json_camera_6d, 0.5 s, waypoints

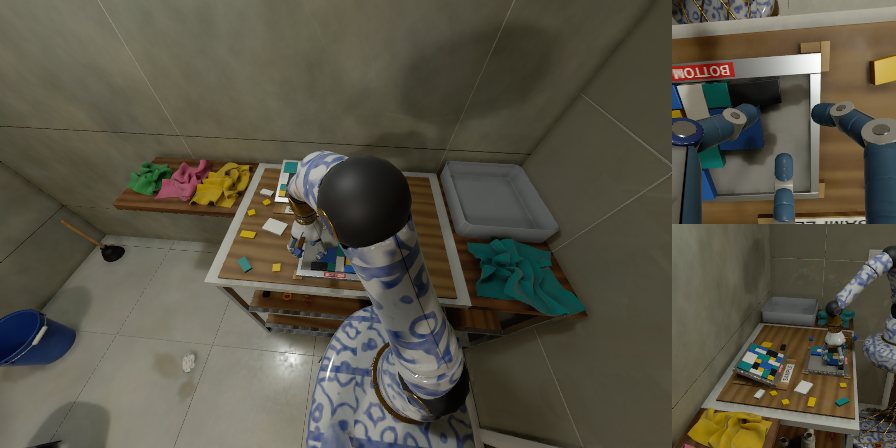R -82 86 718, 0 69 72, -77 -46 43, 53, tips 0 -34 147, 30 18 147, -30 17 147. Base. Head 6 53. Camera 704, 0 -60 -80
{"arm": {"position": [-0.082, 0.086, 0.718], "rotation": [-0.633, 0.559, -0.535, -0.774, -0.461, 0.433], "gripper": 0.053, "thumb": [0.000, -0.034, 0.147], "index": [0.030, 0.018, 0.147], "middle": [-0.030, 0.017, 0.147]}, "base": [0.000, 0.000, 0.000], "head": [0.105, 0.922]}

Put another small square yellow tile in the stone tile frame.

{"arm": {"position": [-0.192, 0.116, 0.715], "rotation": [-0.780, 0.497, -0.380, -0.626, -0.620, 0.473], "gripper": 0.032, "thumb": [0.000, -0.026, 0.145], "index": [0.021, 0.013, 0.145], "middle": [-0.022, 0.013, 0.145]}, "base": [0.000, 0.000, 0.000], "head": [0.105, 0.922]}
